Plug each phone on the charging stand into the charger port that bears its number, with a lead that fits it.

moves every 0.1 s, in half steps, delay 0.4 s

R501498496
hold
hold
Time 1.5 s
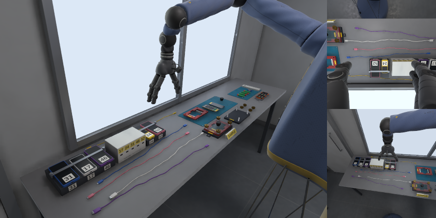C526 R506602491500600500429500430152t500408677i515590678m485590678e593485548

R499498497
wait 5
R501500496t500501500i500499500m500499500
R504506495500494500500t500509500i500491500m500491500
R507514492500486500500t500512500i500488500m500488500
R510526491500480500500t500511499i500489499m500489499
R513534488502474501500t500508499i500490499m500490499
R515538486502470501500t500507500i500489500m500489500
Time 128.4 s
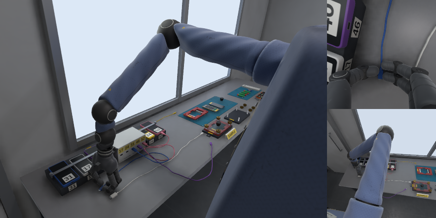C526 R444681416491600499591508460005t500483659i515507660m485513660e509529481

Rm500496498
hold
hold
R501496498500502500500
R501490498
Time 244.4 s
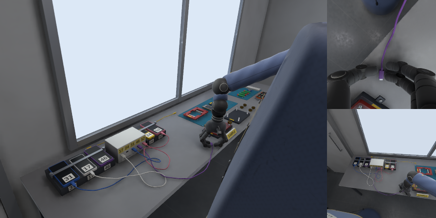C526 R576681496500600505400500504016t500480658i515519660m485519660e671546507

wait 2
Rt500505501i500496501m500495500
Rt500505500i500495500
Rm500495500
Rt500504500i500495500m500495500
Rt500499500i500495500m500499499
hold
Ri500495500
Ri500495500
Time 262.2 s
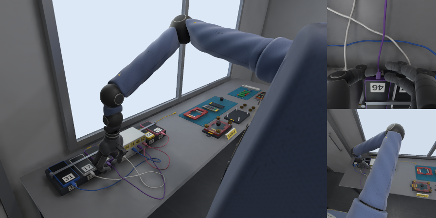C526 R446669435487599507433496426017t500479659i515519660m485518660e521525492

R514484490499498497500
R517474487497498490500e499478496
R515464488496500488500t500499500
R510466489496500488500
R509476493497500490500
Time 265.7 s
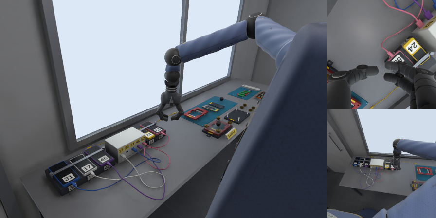C526 R516649518500600502400500509013t500481658i515517660m485517660e614520520

R511496601503526499500e489510502
R511496601502526501500e484512503
R512496600502524501500e480514503
R511496601502524501500e473512503
R511496601502526501500e463514504
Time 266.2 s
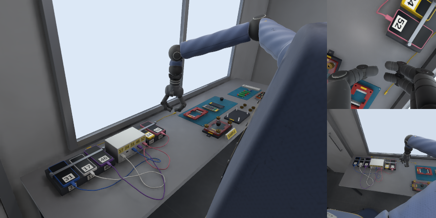C526 R520649547501600501406500534013t500481658i515517660m485517660e617522521

R510500599502526501500e456518504
R510512593502524501500e452528504
R508536573503518499500e452540504
R505562551503514499500e452550504
R501574532502510501500
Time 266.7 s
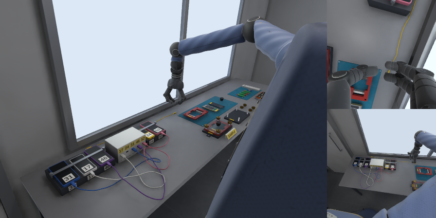C526 R524650576501600500417500556013t500481658i515517660m485517660e610525521

R500574517e470572502
R500560506504502501500
R501540498
R499514496
R499500496
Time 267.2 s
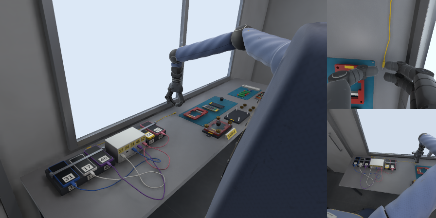C526 R525666591501600500425501566013t500481658i515517660m485517660e599538522

hold
hold
R498506499500504500500
R497516501500508500500
R497524501500510500500
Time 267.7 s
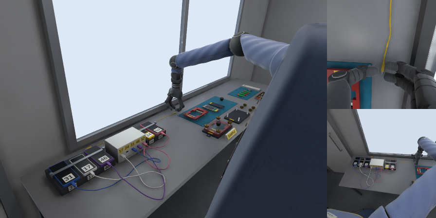C526 R525672591501600501425500566013t500481658i515517660m485517660e599542522

R499526502502510501500
R500520500502506501500
R501514498
R501506498
hold
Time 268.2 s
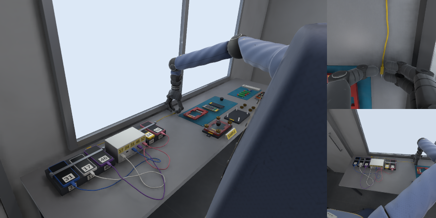C526 R524678592501600501430500571013t500481658i515517660m485517660e597546522

hold
hold
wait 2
R501494496
hold
hold
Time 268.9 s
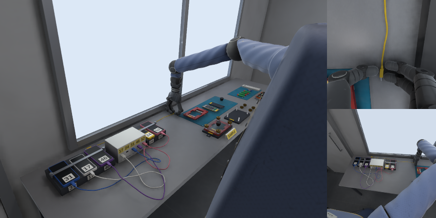C526 R524680593500600501431499572013t500481658i515517660m485517660e596547522

hold
Rt500505500i500495500m500495500
hold
Ri500495500
Rt500504500i500495500m500495500
Ri500495500m500495500
Rt500499500i500499500m500501500
Rt500502499i500498499m500498499
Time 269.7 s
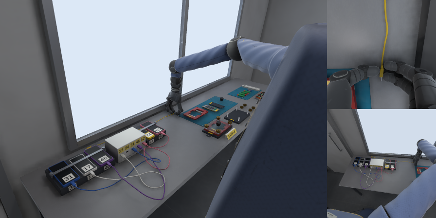C526 R525680592500600501431499572005t500485658i515513660m485513660e597547522

Rt500504498i500497498m500496498
R501494498
R501488498
R501480496t500504498
R501476496
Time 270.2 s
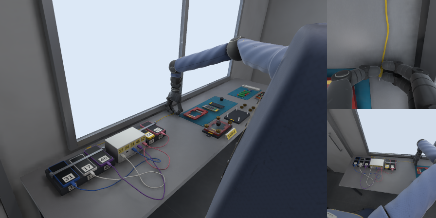C526 R525680592501600501431499572001t500487659i515510660m485511660e597547522

R499472496
R499470496
R499476497
hold
R501494498
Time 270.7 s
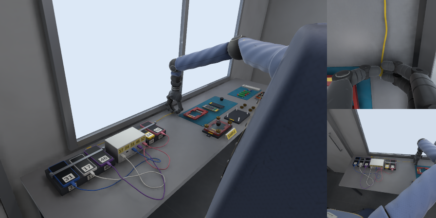C526 R525676593500600501431499572000t500487659i515509660m485511661e598545522

hold
hold
hold
R499476496e487490500
R499456496
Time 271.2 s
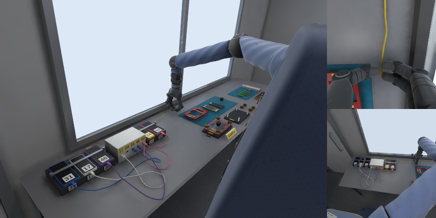C526 R525673593500600501431499572000t500487659i515509660m485511661e599544522

R501438498
R505432498503502499500
R508420501504502499500
R511414506508500501500
R518408510512500502500e537458496
R525404513518500502500e551456495
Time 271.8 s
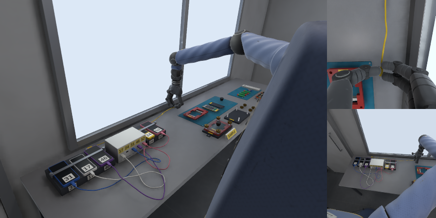C526 R525663593500600502431499572000t500487659i515509660m485511661e602537522

R530400517522498504500e562460492
R535400521524498504500
R537400521527498503500
R534400523527498503500
R534400523526498505500e565478485
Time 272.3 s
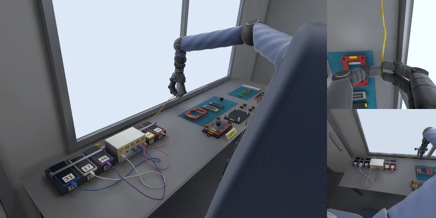C526 R529639596498599514431488572000t500487659i515509660m485511661e618524521

R535398521527496503500e565480483
R536398519527496503500e564488482
R535400521527496503500e562494481
R535402521527494503500e562502481
R534400523527494503500e560502481
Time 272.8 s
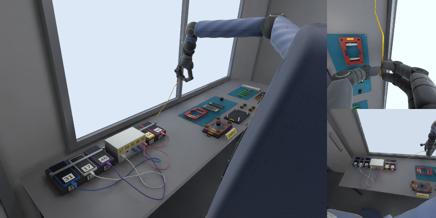C526 R539612604493592538430468564000t500487659i515509660m485511661e639517516

R536400523527494503500e558506480
R535400521527494503500e556508479
R533400520527492503500
R535402521525492502500
R536406519525492502500
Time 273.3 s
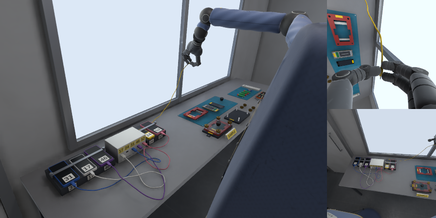C526 R549585611487580559429451550000t500487659i515509660m485511661e657516510

R531414513523490502500
R529434491518490502500
R525456464513490500500
R525480435506490500500
R523494411502488501500
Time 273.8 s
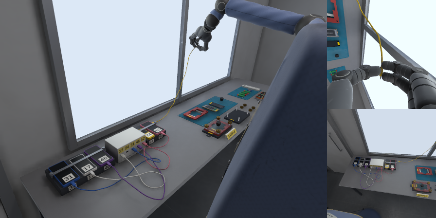C526 R558558618480563575427440532000t500487659i515509660m485511661e672521505

R523502398500486500500
R525504394500486500500
R525504392500486500500
R525504392498486499500
R523504393498486499500e543564462
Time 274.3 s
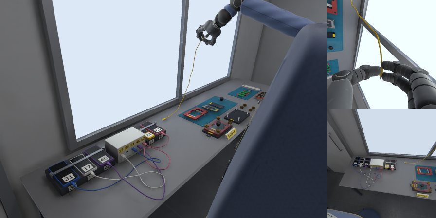C526 R565551603471557577424437519000t500487659i515509660m485511661e687533497

R521504399497486501500
R513504428
R505502474496496499500
hold
hold
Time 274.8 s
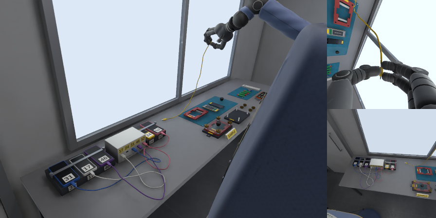C526 R572552575462556573423437508000t500487659i515509660m485511661e700549488

hold
R502494494
R501494492
R501494492
hold
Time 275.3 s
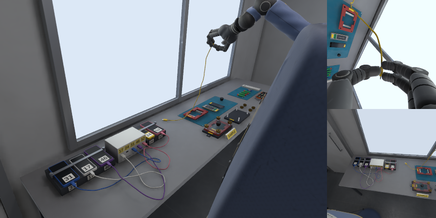C526 R573553570460557571422437507000t500487659i515509660m485511661e700550487

hold
hold
R509498450500494500500
R521502405500488500500e540542459
R528502389502486501500e551544446
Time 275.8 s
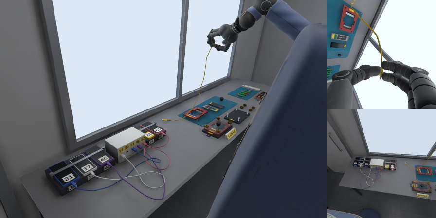C526 R573553569460558571422437507000t500487659i515509660m485511661e700550487

R525504392500484500500e552532442
R517510398496484499500e546522446
R509516403494486498500e537524456
R498532408493484495500e523528466
R487550411490484492500e517524476
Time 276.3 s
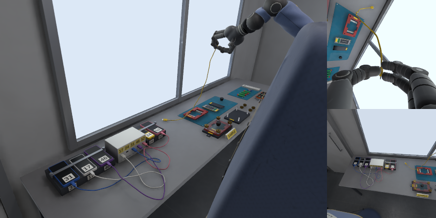C526 R577554550454557568422437499000t500487659i515509660m485511661e709557478

R472562422487484489500e507506492
R461574435484484486500e498490506
R453578445482484485500e488480517
R450580450483484483500e482472526
R451582453485484482500e472468532
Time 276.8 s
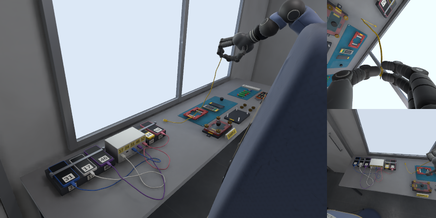C526 R577564525447562558420440492000t500487659i515509660m485511661e714560472

R451580453487484483500e466470537
R450578455487484483500
R453580454488484481500
R451580453488484481500
R449580452490484480500
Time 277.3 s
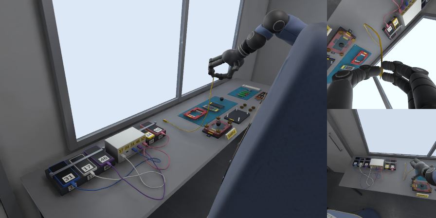C526 R564587511451577541413452488000t500487659i515509660m485511661e705550482

R451580453490484480500
R450578455490482480500e406460556
R449580452493482478500e397458559
R449578452495482479500
R448580454495480477500
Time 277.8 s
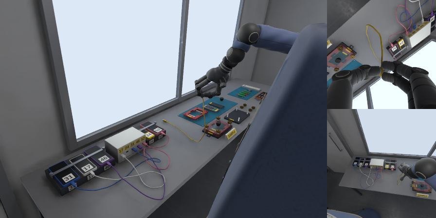C526 R551610498462589525408467478000t500487659i515509660m485511661e684538500

R447578458497480480500
R442578465498478482500e372496538
R438576472499474485500
R434570483502470488500
R429566490503470491500
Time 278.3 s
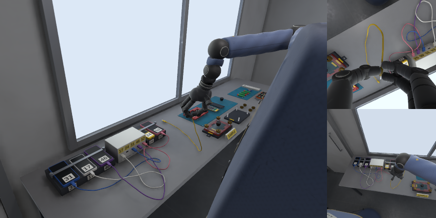C526 R537634486479597515408485463000t500487659i515509660m485511661e647530516

R428562500502468494500
R426558506503468497500e426526506
R430552511503472499500e435524503
R433544515503474499500e441526500
R447530517502484501500e470528500
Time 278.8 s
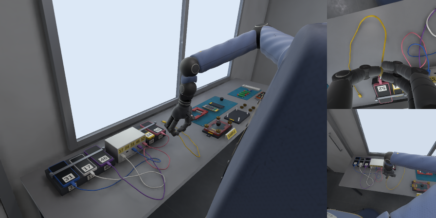C526 R519655482488599511420497440000t500487659i515509660m485511661e613534522

R466514518501494503500e491530501
R483500511501498503500
R495496502
hold
R501496498
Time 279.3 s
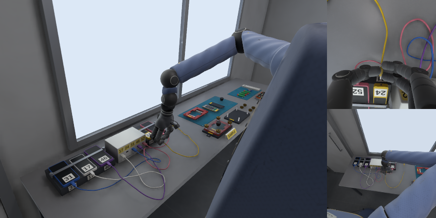C526 R501668486489599510435500424000t500487659i515509660m485511661e598540522

hold
hold
R500498500
R500500500
hold
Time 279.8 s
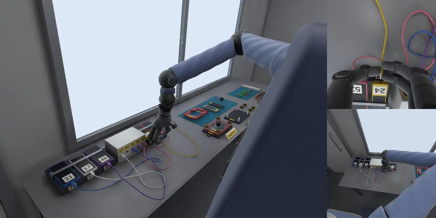C526 R500668487488599510435500424000t500487659i515509660m485511661e599540522

R499498497
hold
hold
R501496498
hold
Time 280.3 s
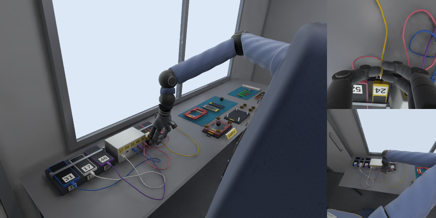C526 R500669488488599510435500424000t500487659i515509660m485511661e599541522

hold
hold
hold
hold
hold
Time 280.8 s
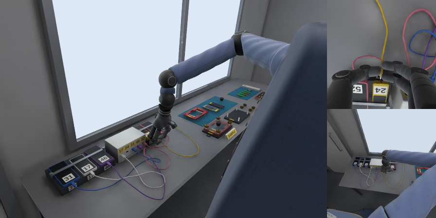C526 R500669488488599510435500424000t500487659i515509660m485511661e599541522

hold
hold
hold
hold
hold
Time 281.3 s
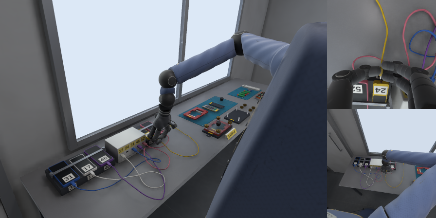C526 R500669488488599510435500424000t500487659i515509660m485511661e599541522

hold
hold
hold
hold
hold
